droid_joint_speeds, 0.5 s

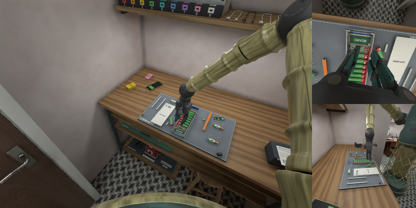R joints 119 23 23 103 -56 -36 -92, 720 -207 88, -4 4 -100, 71 71 0, 31. Torso joints 794. Base. Camera 130 -8 797, 72 -5 -69, -7 -100 0

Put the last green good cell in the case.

[0.00, -0.35, -0.14, -0.13, 0.36, 0.16, 0.99, 0.37, 0.000, 0.000, 0.000, -0.002]
